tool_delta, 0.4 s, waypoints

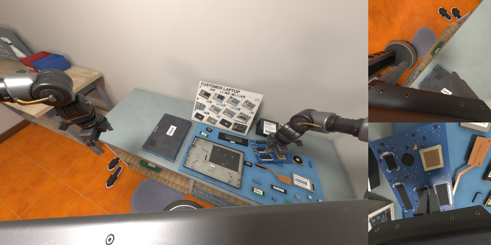R 489 677 320, -1 100 0, -1 0 -100, 3. L -368 493 296, 0 100 0, -5 0 100, 110. Base. Camera 1583, 0 78 62, 100 1 0

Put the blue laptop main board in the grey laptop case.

R459502500500500425497 B500500500
